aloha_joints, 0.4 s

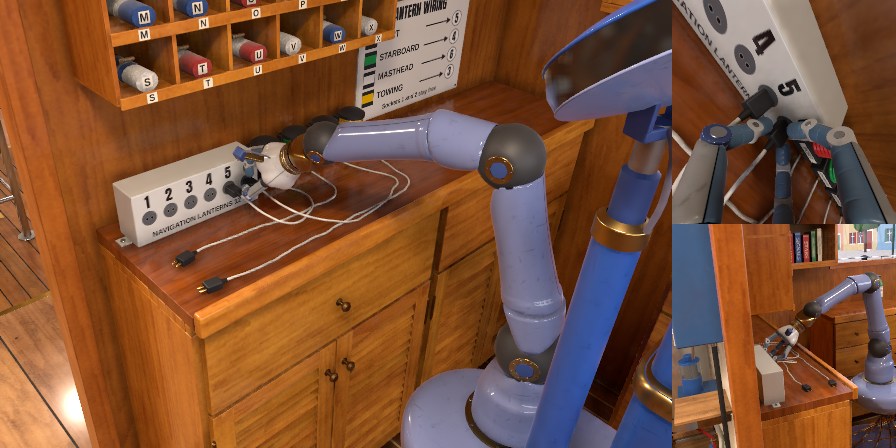R joints -23 10 -10 100 -22 20 90, 658 110 67, 79 3 -61, 33 -86 39, 24, tips 0 -23 145, 11 6 142, -21 11 146. Torso joints 290. Base. Camera -248 764 691, 59 -59 -55, -68 -73 4
[-0.400, 0.177, -0.172, 1.740, -0.391, 0.347, 1.573, 0.17, 0.000, -0.023, 0.145, 0.011, 0.006, 0.142, -0.021, 0.011, 0.146, 0.290, 0.000, 0.000, 0.000]

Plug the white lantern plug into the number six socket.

[-0.376, 0.120, -0.137, 1.757, -0.320, 0.381, 1.475, 0.24, 0.000, -0.023, 0.146, 0.022, 0.013, 0.147, -0.021, 0.012, 0.146, 0.290, 0.000, 0.000, 0.000]
